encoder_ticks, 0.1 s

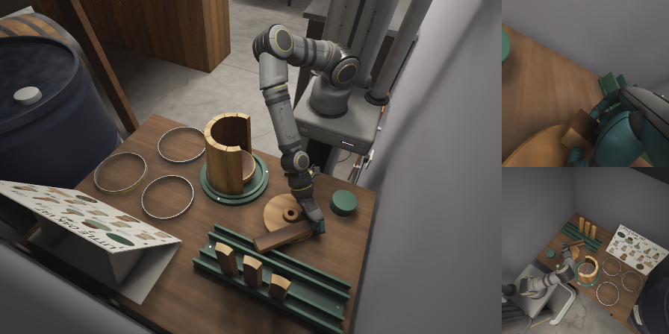R joints 48 61 49 117 3 -1 -78, 471 92 804, 7 8 -99, 64 76 11, 21, tips 13 16 90, 14 63 91, 5 37 58. Torso joints 575. Base. Camera 895 71 1557, -57 -25 -78, -42 91 2
2596,2747,2601,3377,2083,2034,1161,21,13,16,90,14,63,91,5,37,58,575,0,0,2048

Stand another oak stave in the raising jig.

2600,2728,2607,3381,2090,2046,1169,6,14,28,87,15,51,87,5,37,57,575,0,0,2048
